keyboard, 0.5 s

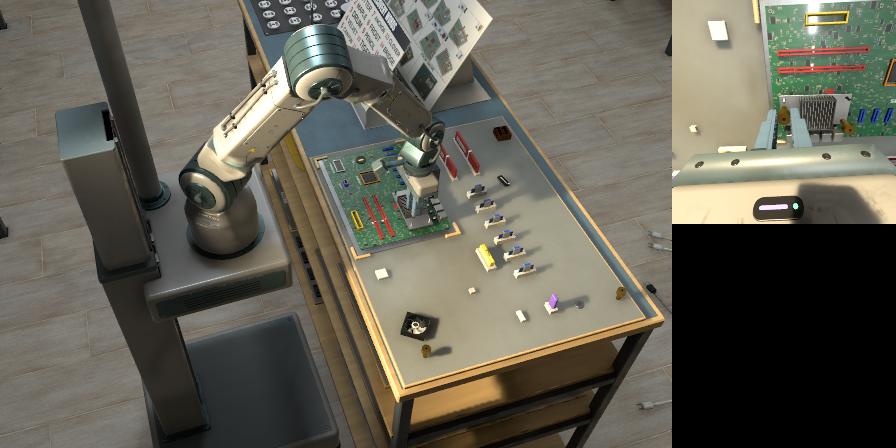R 166 1155 1064, 0 100 0, -34 0 94, 16. Base. Camera 1257, 0 75 66, 100 1 0

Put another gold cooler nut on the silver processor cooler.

> a1 f9 s1 q1 x5
